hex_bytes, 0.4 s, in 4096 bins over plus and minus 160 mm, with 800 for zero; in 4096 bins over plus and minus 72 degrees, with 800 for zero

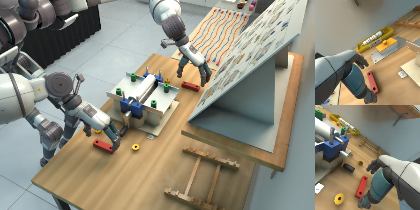R -197 745 615, 1 100 -1, 89 -1 -45, 101, tips 21 -3 153, 34 118 155, 9 118 155. L 168 744 982, 0 100 0, -89 0 45, 100, tips 21 3 153, 33 -118 155, 9 -118 155. Base. Camera 1607, 1 68 73, 100 -1 0

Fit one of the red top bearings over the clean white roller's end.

81680895480D8017F22937FF80C8008007F28008008008007FF7FE94B7F87FF7F928F800800800800800800800800800800800800
